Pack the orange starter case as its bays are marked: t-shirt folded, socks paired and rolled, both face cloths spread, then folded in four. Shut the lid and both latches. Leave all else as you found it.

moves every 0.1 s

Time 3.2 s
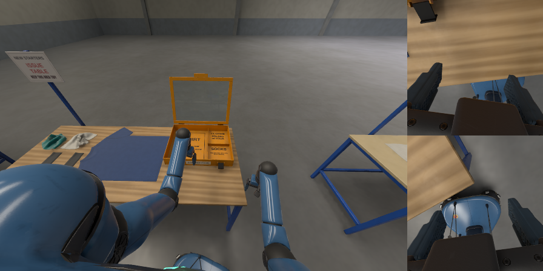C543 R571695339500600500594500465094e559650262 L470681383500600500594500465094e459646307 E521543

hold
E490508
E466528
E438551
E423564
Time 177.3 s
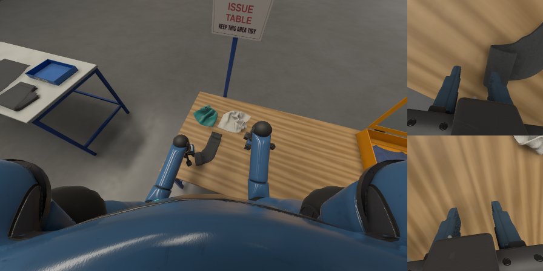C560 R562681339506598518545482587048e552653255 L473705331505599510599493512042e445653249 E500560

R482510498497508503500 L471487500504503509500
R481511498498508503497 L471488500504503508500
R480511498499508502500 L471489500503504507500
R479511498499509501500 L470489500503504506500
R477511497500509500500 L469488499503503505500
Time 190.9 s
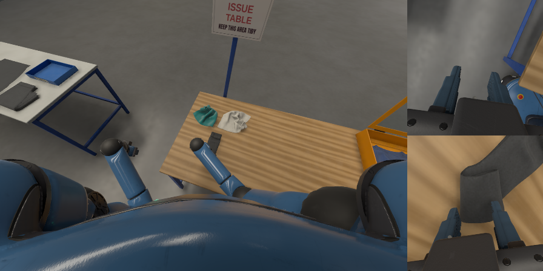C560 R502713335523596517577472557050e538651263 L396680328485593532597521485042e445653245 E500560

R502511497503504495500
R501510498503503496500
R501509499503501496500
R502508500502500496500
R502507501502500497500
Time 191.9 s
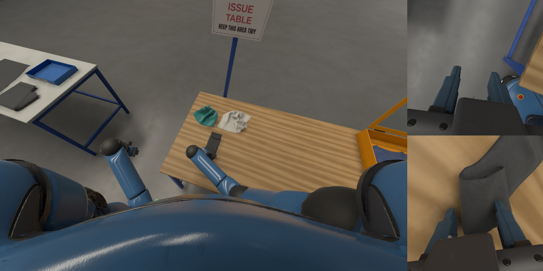C560 R504721335535591523575458551056e536650264 L396680327485593532597521485042e445653245 E500560

R503503501
R503504502500500499489
R504504502
R505503503501500499490
R505504503
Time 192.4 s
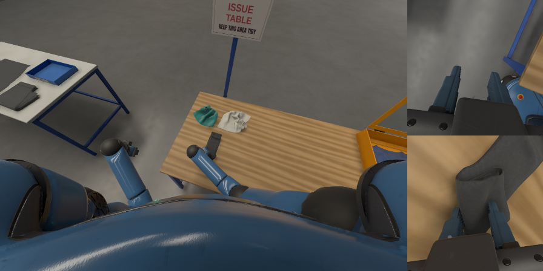C560 R505722336535591523575458551039e536650264 L397680328485593533597521485042e445653245 E500560

R503503502500500500490
R503503502
R502501502500500500490
R503502502
R503502502
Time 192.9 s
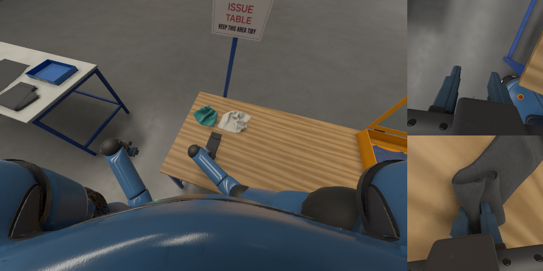C560 R506723337535591523575458551019e536650264 L396680328485593532597521485042e445653245 E500560

hold
hold
hold
hold
R501501500500501500491
R502501501500501500491
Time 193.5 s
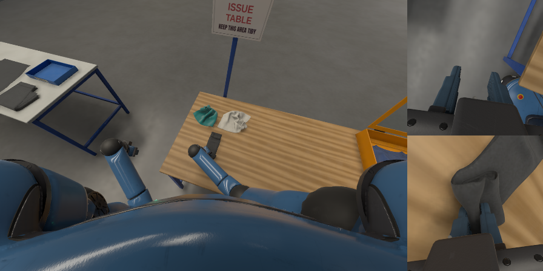C560 R507723337535591524575458551019e536650264 L396680328485593533597521485042e445653245 E500560

R502501501500500500491
R502501501
R502501500499500500493
R501500498499500501494
R498500494499500501494
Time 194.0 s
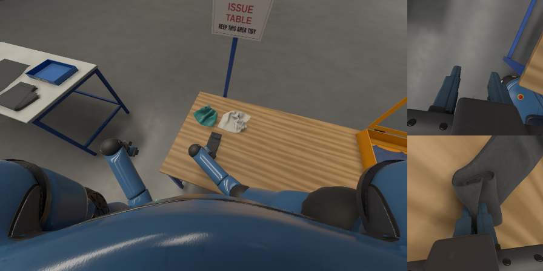C560 R507722338535591524575458551011e537650264 L396680328485593532597521485042e445653245 E500560

R495499487499501501495
R492497479499501501495
R490497473499500502500
R490497472498500503500
R491496474498500503500
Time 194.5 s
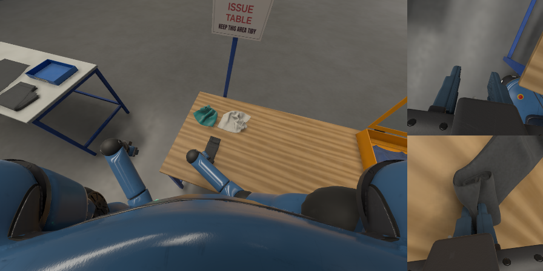C560 R504721328533592522576460551011e540652258 L396680327485593532597521485042e445653245 E500560

R492497478498500503500
R493498482497500503500
R495498484497500503500
R495497484498499503500
R496498485498499503500
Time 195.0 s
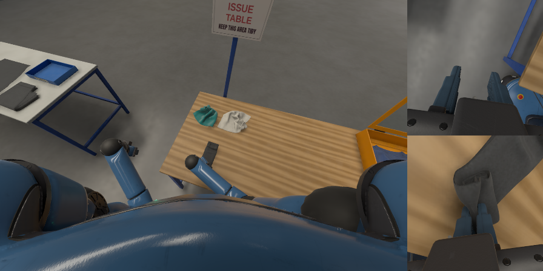C560 R500720316527595518578467553010e543653253 L396680327485593532597521485042e445653245 E500560

R497498487497499504500
R497497491497499505500
R499497494496499505500
R500496499495499506500
R501495502495497508500
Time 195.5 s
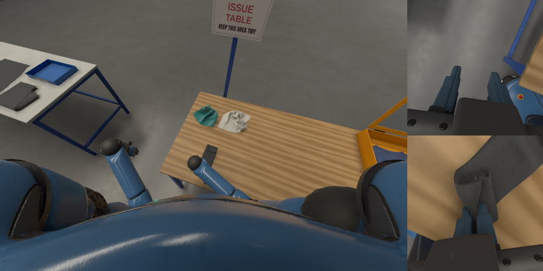C560 R498718312518598512580478556010e547653251 L396680328485593532597521485042e445653245 E500560

R502494504494495509500
R503493506492494510500
R503492508490493511500
R503492509490492512500
R503493509489491512500
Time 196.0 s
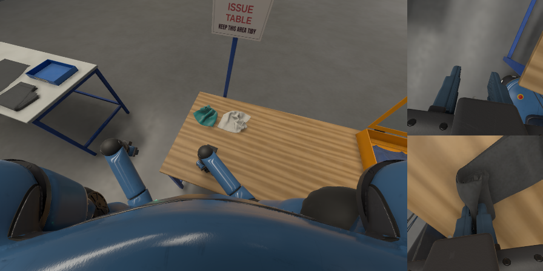C560 R500714315498600498574503567010e548653252 L396680328485593532597521485042e445653245 E500560

R504494509489490511500
R504495509489491510500
R504497509489492509500
R503498509490492509500
R503499508490492508500
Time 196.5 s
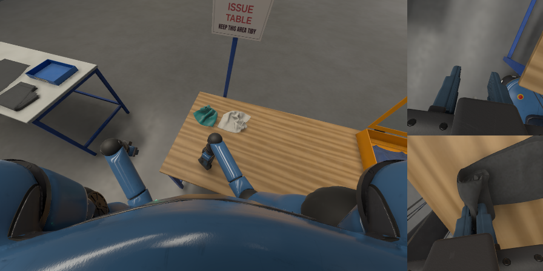C560 R502712320481595476559531575010e545652262 L396680327485593532597521485042e445653245 E500560

R504501507490493507500
R504502507490493507500
R504502507490493506500
R504503508491492506500
R504504508491492506500
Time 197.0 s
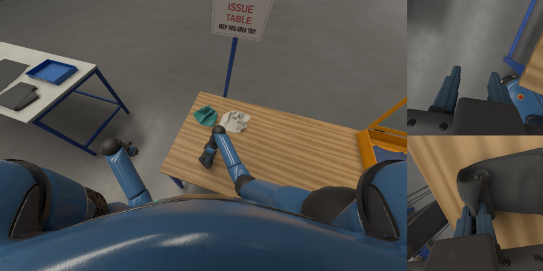C560 R504713324475587457545550574010e542648276 L396680327485593532597521485042e445653245 E500560

R504505508490493505500
R504505508490493505500
R504505507491493504500
R503503504495496502500
hold
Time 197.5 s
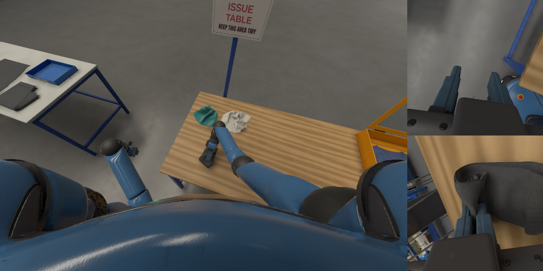C560 R506716328474575439530566569010e540640293 L396680327485593532597521485042e445653244 E500560

hold
R500500499
hold
hold
hold
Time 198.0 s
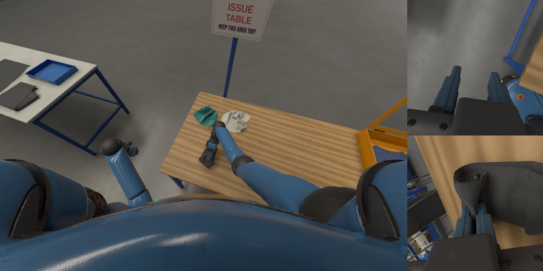C560 R506716328474576440530566569010e540640293 L396680328485593532597521485042e445653245 E500560

hold
hold
hold
hold
hold
hold
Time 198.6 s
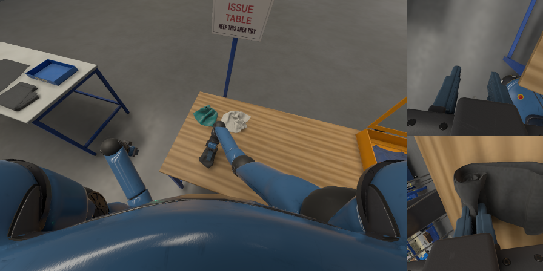C560 R506716328474576440530566569010e540640293 L396680328485593532597521485042e445653245 E500560

R501501503501497500500
R503502506502494500500
R503502507502494500500
R502502505502496500510
R501500503
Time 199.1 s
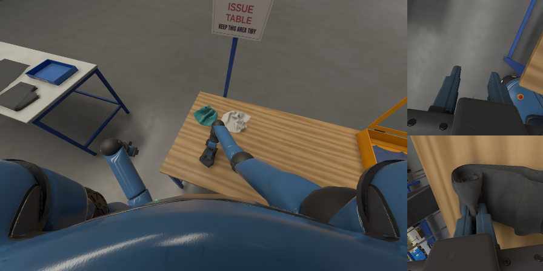C560 R507717331479577440525563573010e538637296 L396680327485593532597521485042e445653245 E500560

R500499500501499499514
R500498500
R501498501501500500517
R502498504502500500500
R502498506503500499500
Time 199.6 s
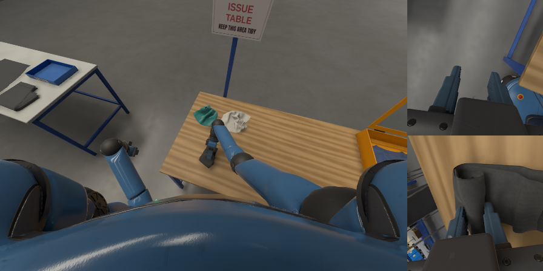C560 R507716332480579442525561575027e538638295 L396680328485593532597521485042e445653245 E500560

R503498510505500499500
R504499512505500498503
R504499511506500498500
R503498508506500498503
R502496504507500497500
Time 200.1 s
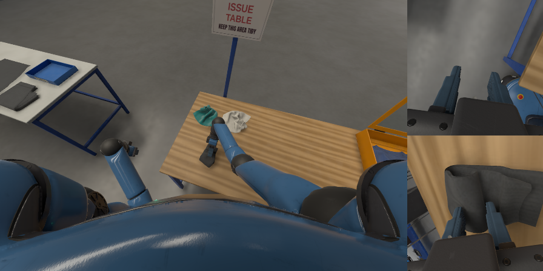C560 R509716337483585450527553581033e539639294 L396680327485593532597521485042e445653245 E500560

R500493500508500497505
R499489497508500497500
R499486496508500497504
R499484496509500497500
R498485496510500497503
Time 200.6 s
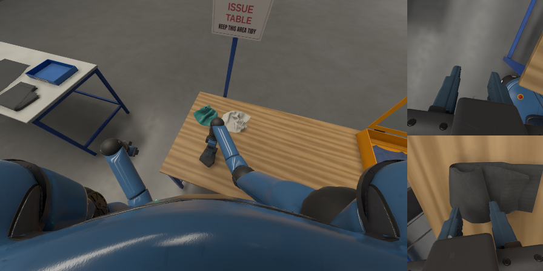C560 R509709337488593465530537588042e540646281 L396680328485593532597521485042e445653245 E500560

R498489495510500497500
R499493495510500497503
R499496495509500497500
R498498495509501496500
R497500494510502496500
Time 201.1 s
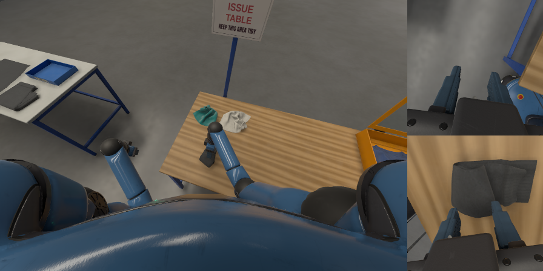C560 R508705334494598483532518593048e542650270 L396680328485593532597521485042e445653245 E500560

R497500493510503497504
R497500492510504497500
R497500491510505496500
R496500491510506495500
R496500491510506495503
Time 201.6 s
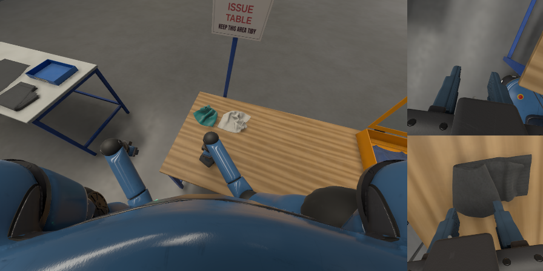C560 R506706330501600503541497591052e545652259 L396680328485593532597521485042e445653245 E500560

R496500490510506495500
R496500490509506496500
R497500493506504498500
hold
hold
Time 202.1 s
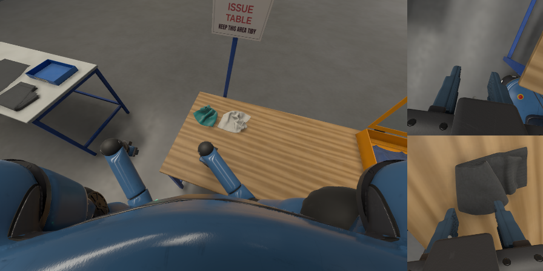C560 R505706326508598516548483586055e547653252 L396680328485593532597521485042e445653245 E500560

hold
hold
R502507511497494501493
R505514522494488502487
R506516525494486502500
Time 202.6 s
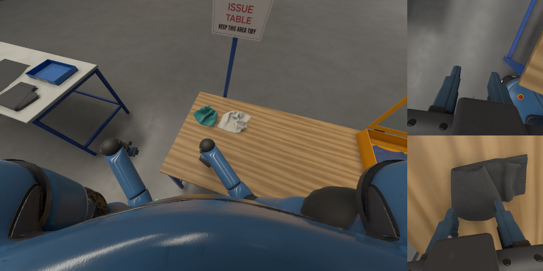C560 R505708329506599513542486590055e545653256 L396680328485593533597521485042e445653245 E500560

R505515521494488502492
R503513515495491501500
R502511510495494501500
R501510504496497501500
R500509501496500501500
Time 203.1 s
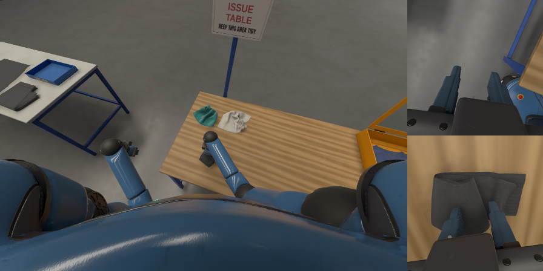C560 R507716338501600502526498597040e542651265 L396680327485593532597521485042e445653245 E500560

R500509500496500501500
R500508500497500501500
R500507499497500501500
R501507500497500501500
R500506500497500501500
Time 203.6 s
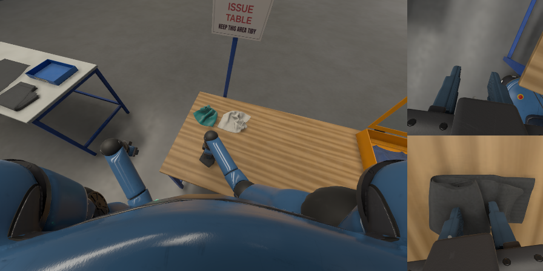C560 R507720338499600495526505597040e541650269 L396680327485593532597521485042e445653245 E500560

R500505500
R500503500499500500500
R501502499
R501502499
hold
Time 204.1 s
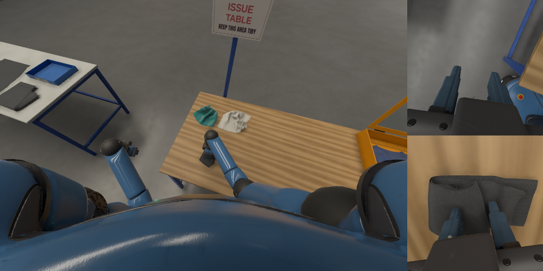C560 R507721338498600493526508596040e541649271 L396680328485593532597521485042e445653245 E500560

R502502500
R509502502
R517502505
R521502506
R522502506
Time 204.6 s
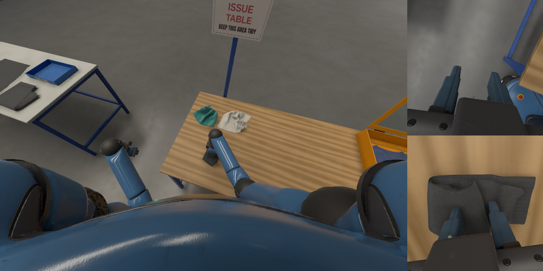C560 R514721340498600493526508596040e542650271 L397680328485593533597521485042e445653245 E500560

R522502506
R522502507
R521502506
R521502506
R522502506
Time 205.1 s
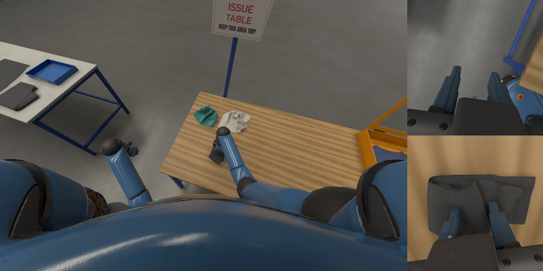C560 R525721344498600493526508596041e545650272 L397680328485593533597521485042e445653245 E500560

R522502507
R521502506
R521501506
R522501507
R522502507
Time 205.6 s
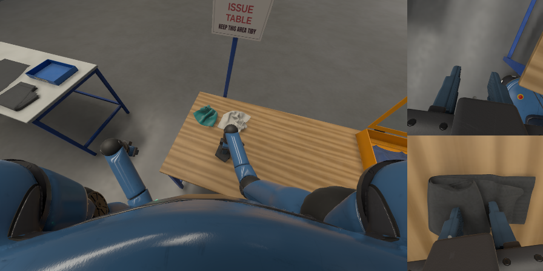C560 R535721347498600493526508596040e548649274 L397680328485593533597521485042e445653245 E500560

R521502507
R521502506
R521502506
R521502507
R522501507
